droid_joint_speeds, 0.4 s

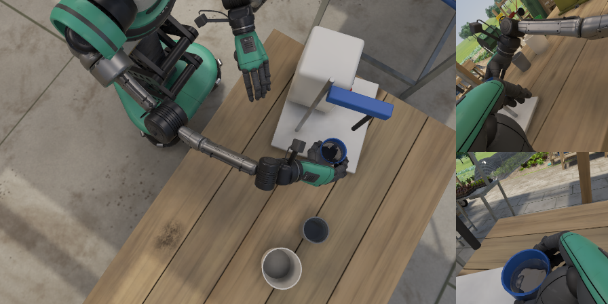R joints 82 12 -13 53 59 -64 26, 799 -103 97, 5 83 -56, 100 -7 0, 58, tips 15 11 124, 21 84 125, 4 84 125, -13 82 122, -28 80 109. L joints 66 13 -39 126 33 -94 25, 500 -55 104, 22 -19 -96, -73 62 -29, 96, tips 15 12 123, 21 -106 124, 4 -106 125, -13 -107 122, -28 -104 102. Torso joints 102. Camera 676 -412 945, -13 18 -98, 84 55 -1

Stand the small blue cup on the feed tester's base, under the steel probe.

[0.14, -0.14, -0.04, -0.26, -0.02, 0.08, -0.08, 0.55, 0.000, 0.000, 0.000, 0.000, 0.000, 0.000, 0.000, 0.000, 0.000, 0.000, 0.000, 0.000, 0.000, 0.000, 0.000, 0.00, 0.00, 0.00, 0.00, 0.00, 0.00, 0.00, 0.00, 0.000, 0.000, 0.000, 0.000, 0.000, 0.000, 0.000, 0.000, 0.000, 0.000, 0.000, 0.000, 0.000, 0.000, 0.000, 0.000]
